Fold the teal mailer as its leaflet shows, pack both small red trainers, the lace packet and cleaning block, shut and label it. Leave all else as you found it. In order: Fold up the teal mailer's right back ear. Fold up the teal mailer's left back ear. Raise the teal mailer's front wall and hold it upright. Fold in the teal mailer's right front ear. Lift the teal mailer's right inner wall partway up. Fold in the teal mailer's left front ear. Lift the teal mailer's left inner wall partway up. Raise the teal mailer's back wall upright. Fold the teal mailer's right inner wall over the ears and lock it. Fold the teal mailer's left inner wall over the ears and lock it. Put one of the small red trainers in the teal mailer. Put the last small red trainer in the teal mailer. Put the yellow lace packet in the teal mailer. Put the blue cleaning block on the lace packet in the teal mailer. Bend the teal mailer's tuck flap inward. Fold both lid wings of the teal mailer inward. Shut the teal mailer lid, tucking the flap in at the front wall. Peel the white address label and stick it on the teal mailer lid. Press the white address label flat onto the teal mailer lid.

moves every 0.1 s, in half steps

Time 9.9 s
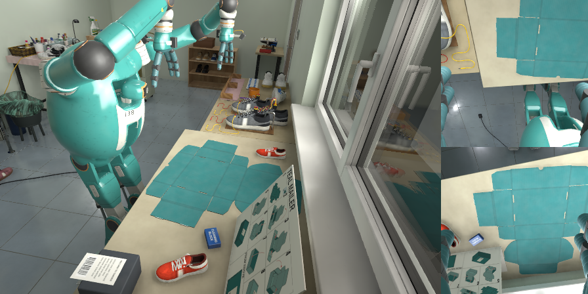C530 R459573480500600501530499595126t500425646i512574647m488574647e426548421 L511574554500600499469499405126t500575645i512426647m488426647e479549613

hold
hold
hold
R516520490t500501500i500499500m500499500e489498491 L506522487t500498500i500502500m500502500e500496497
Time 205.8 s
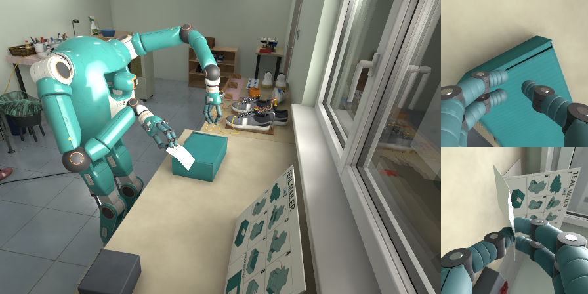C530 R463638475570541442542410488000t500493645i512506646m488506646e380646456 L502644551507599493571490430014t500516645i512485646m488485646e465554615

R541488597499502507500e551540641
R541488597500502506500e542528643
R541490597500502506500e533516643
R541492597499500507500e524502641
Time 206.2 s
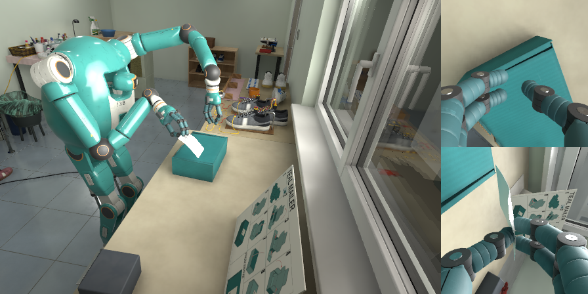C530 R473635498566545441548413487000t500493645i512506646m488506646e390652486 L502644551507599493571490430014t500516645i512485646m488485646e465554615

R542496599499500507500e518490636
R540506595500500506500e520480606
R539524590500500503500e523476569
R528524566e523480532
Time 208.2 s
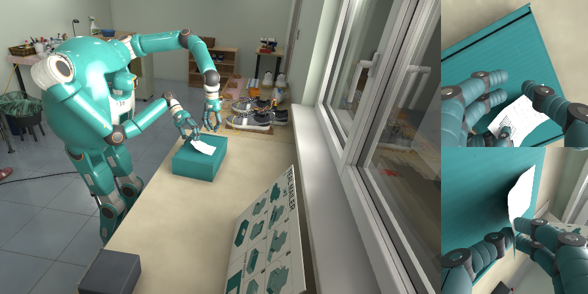C530 R481654521555559441566426488000t500493645i512506646m488506646e396648510 L501647533507600493571490430014t500516645i512485646m488485646e466558602

R489532504504500517500e501498498 L480532397
R495526503502500513500 L480542407
R496518502504500508500 L483554430
L490558460
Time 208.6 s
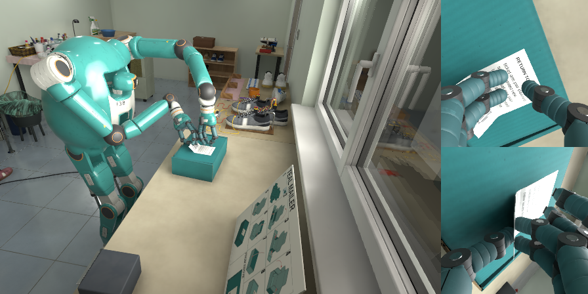C530 R479659522551565443572432486000t500493645i512507646m488505646e396648510 L497657515507600493571490431014t500516645i512485646m488485646e463568583

Ri500489495m500492496 L497546485
L500530497
L499520502
L500518503500502500500m500499501
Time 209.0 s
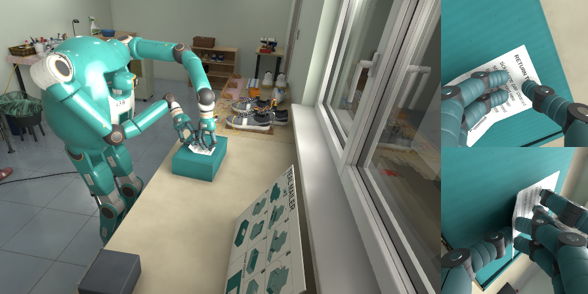C530 R479659522551565443572432487000t500493645i512507646m488505646e396648510 L496660514507600493571490431013t500516645i512486645m488486645e462572580

L502518501i500499502
Lt500499500i500497502
Rm500494497 Lt500494498i500501500m500501500
Lt500490496i500504499m500504499
Rt500506498i500494498m500497499 Lt500490496i500505499m500506499
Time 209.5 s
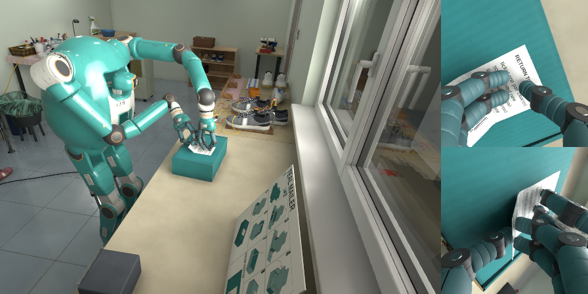C530 R479660522551565443572432487000t500493645i512507646m488505646e395648510 L496660514506600494571491430009t500513644i512487645m488487645e462573580

Rt500501500i500499500m500499500 Lt500494498
Rt500498500i500501500m500501500 Lt500508503i500495503m500493503
R503498500t500497500i500503500m500503500 Li500493505m500490505
Rt500496500i500504500m500505500 Lt500510504i500492505m500489505
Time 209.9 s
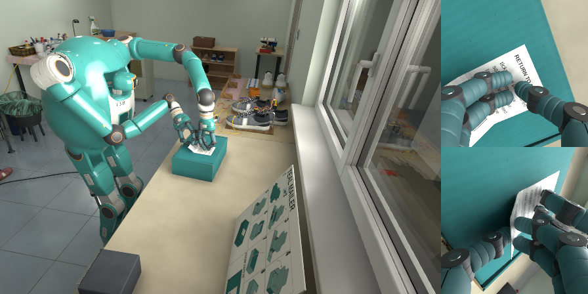C530 R479659522551565443572432486000t500490646i512508647m488506646e396648510 L496660514507600493571490430004t500511643i512489644m488491644e462572580

Rt500494499i500507500m500508500 Lt500508503i500492505m500489505
Rt500494499i500507500 Lt500506502i500492505m500488504
Rt500495499i500507500m500505500 Li500492505m500488504
Rt500495500 Lt500501500i500492504m500487504
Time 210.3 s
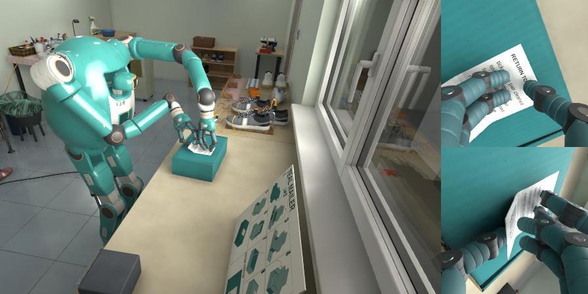C530 R479659522551565443572432487009t500486644i512511645m488513646e396648510 L497660514507600493571490430014t500519646i512487646m488488646e462572580

Ri500507501 Lt500498499i500492504
R499498502500492500500t500495501i500507501 Lt500497499m500488503
R495498503500476500500i500508502 Li500492504m500487503
R489496504499464502500t500495502
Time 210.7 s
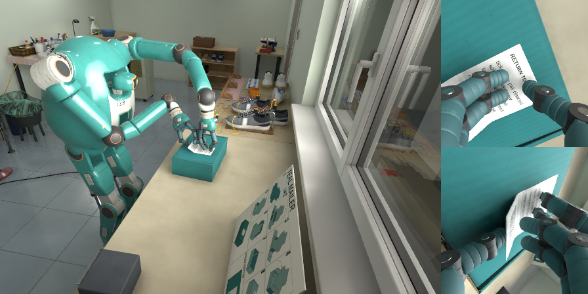C530 R479659522555564447572432492012t500485644i512515646m488514646e394649507 L497660514507600493571490430014t500517646i512486646m488486646e462572580

R486496504499462502500t500495502 Lm500488503
R483496504499464502500i500500501m500501501 Li500491504
R482498506499466502500i500496500 Lm500489503
R479496506499476502500
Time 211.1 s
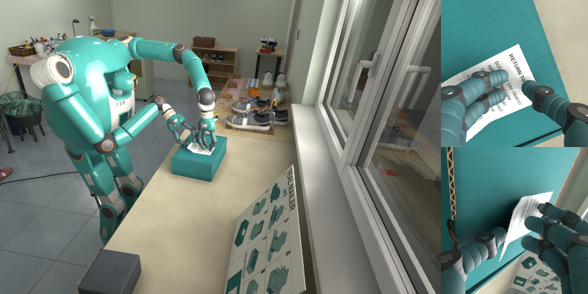C530 R477659523567564463572431512016t500483646i512518647m488515647e388653498 L496660514507600493571490430015t500516645i512485647m488483647e462572580

R475496508502488501500 Lm500491503
R469494508 Lm500494502
R463492510t500498500 Lm500496502
R449480496499506502500t500499499 Li500498502m500500501
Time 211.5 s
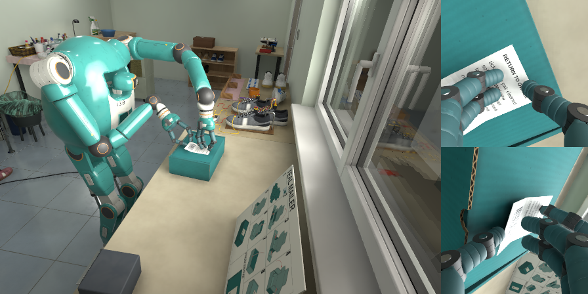C530 R471658525569565468571431515017t500481646i512515647m488515647e384655496 L495659513506600493571491430020t500516645i512481648m488478648e462572579

R443464465499516502500t500503499e475510508 Li500499502m500501501
R442454438499524502500e471510515 Lm500502501
R448450425500528500500t500503500e471510522 Li500499501m500503501
R459452415500530500500t500502500e477506527 Li500500501m500504501
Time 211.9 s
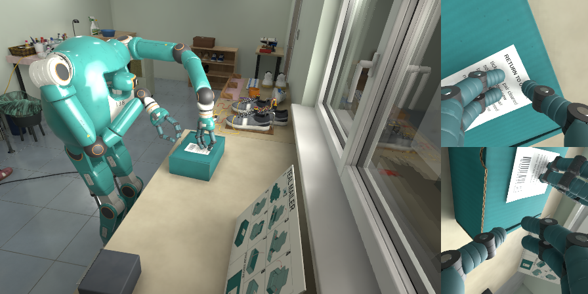C530 R459648514564564458573431505015t500483646i512515647m488515647e378657499 L495659514506600493571491430019t500516645i512482648m488479648e462572580

R468454408499530502500e483502533 Li500500501m500505500
R480466425499522502500e495500522 Li500500501m500505500
R493484462e501500508 Li500501501m500506500
R502498488497504500500 Li500501501m500506500
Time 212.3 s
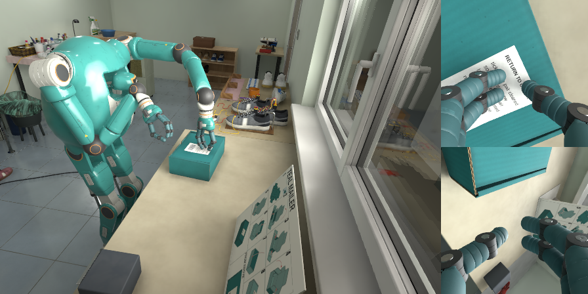C530 R453641499556565449573432494014t500484646i512515647m488515647e376658503 L495659514506600493571491430017t500516645i512483647m488482647e462572580

R506500500 Li500501501
R506502500500502500500 Lm500505500
Li500501501
L506514502m500502500
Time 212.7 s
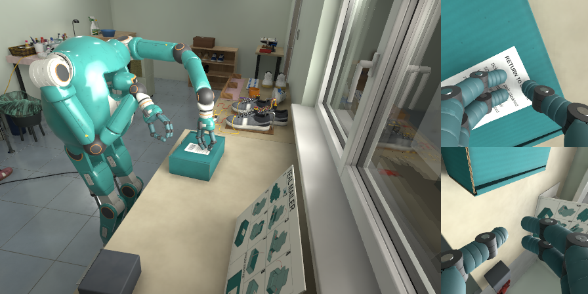C530 R453641499556565448573432494014t500484646i512515647m488515647e376658503 L495660514506600494571491430014t500516645i512484647m488486647e462572580

L503496500500500500500i500501501
R503500500 L479490506
L439490519497502497500m500498499
L430502524i500501499
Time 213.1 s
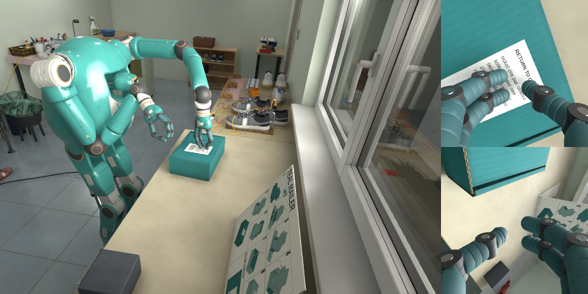C530 R454641499556565448573432494014t500484646i512515647m488515647e377658503 L490658515507600493571490430013t500516645i512485648m488488647e463566583

L459516518i500500499
Lm500498500
L503508500
hold
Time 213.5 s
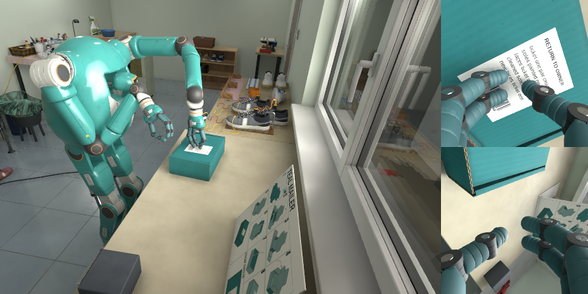C530 R454641499556565448573432494014t500484646i512515647m488515647e376658503 L485660517507599493571490430014t500516645i512485647m488485646e464565585

hold
R500500500 L497506500
L496512502
L497512503
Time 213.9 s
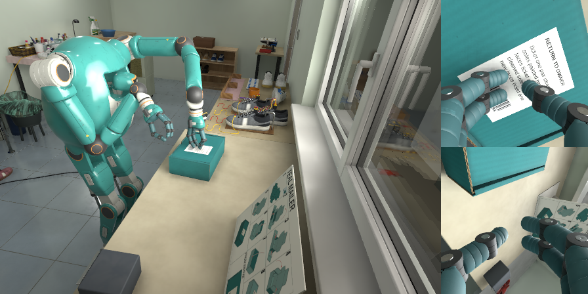C530 R454641499556565448573432494014t500484646i512515647m488515647e377658504 L484660518507599493571490430014t500516645i512485646m488485646e463565585

L499510502
L500500500m500499501
R500502500 L493492502
L467490508
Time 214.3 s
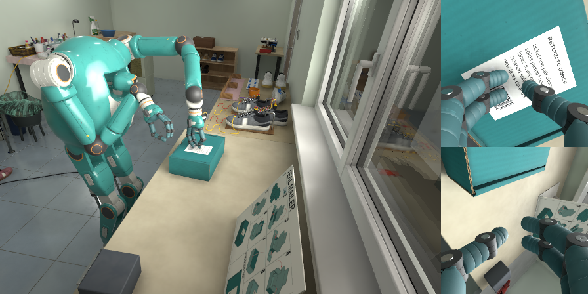C530 R454641499556565448573432494014t500484646i512515647m488515647e377658504 L484659518507600493571490430014t500516645i512485646m488485647e464564586

L442494516
L454510514
L482522506
L497520500
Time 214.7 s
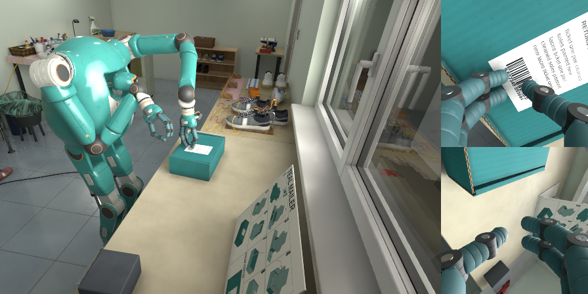C530 R453641499556565448573432494014t500484646i512515647m488515647e377658504 L475660520507599493571490430014t500516645i512485646m488485647e463561587

L501508498
L501492498
L502472501t500505500i500494501m500495500
L507446519t500513500i500486500m500487500
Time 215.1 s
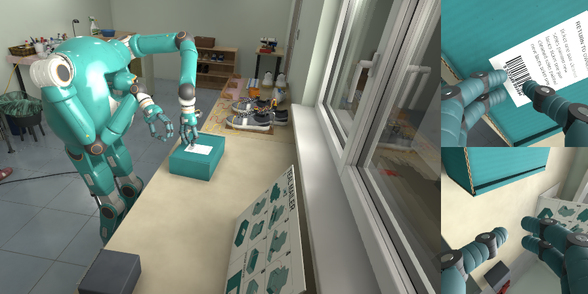C530 R454641499556565448573432494014t500484646i512515647m488515647e377658504 L476656521507600493570490430019t500519646i512483647m488483647e463560588

L512430542i500488500m500488500
L513430559
L516438568
L518452575
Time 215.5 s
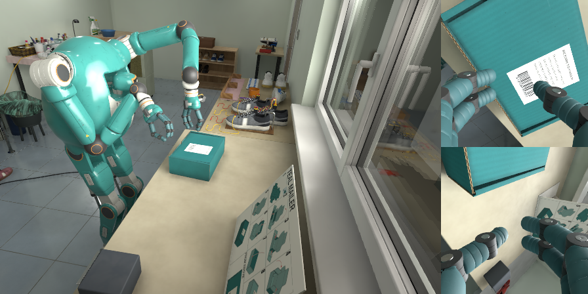C530 R454641499556565448573432494014t500484646i512515647m488515647e377658504 L479642534507599492570489430040t500529645i512472647m488472647e463549601

L518464581e492468577
L518474586
L520482588
L520486591
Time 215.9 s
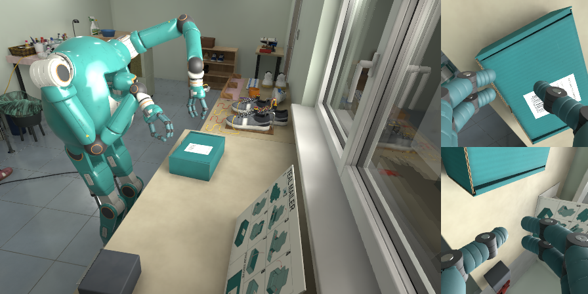C530 R454641499556565448573432494014t500484646i512515647m488515647e377658504 L483636552507599492570489430040t500529645i512472647m488472647e461544619

L520490585
L512496554
hold
hold
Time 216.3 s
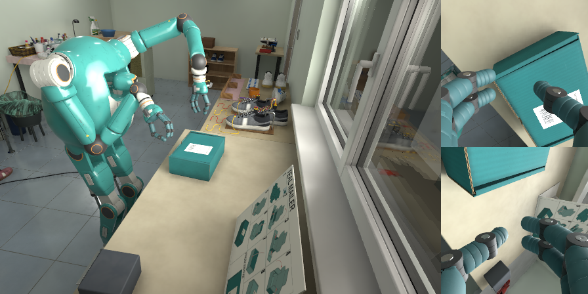C530 R454641499556565448573432494014t500484646i512515647m488515647e377658504 L485635562507599493570490430040t500529645i512472647m488472647e459544629

hold
hold
hold
L500500500
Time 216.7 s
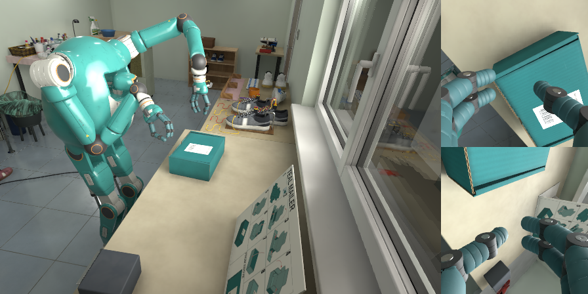C530 R454641499556565448573432494014t500484646i512515647m488515647e377658504 L485635561507599493570490430040t500529645i512472647m488472647e459544629

hold
hold
hold
hold
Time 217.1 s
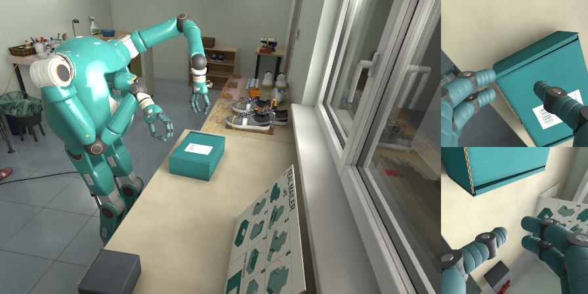C530 R454641499556565448573432494014t500484646i512515647m488515647e377658504 L485635561507599493570490430040t500529645i512472647m488472647e459544629

hold
hold
hold
hold
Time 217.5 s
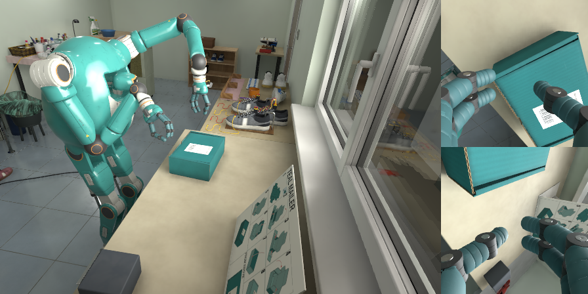C530 R454641499556565448573432494014t500484646i512515647m488515647e377658504 L485635561507599493570490430040t500529645i512472647m488472647e459544629

done
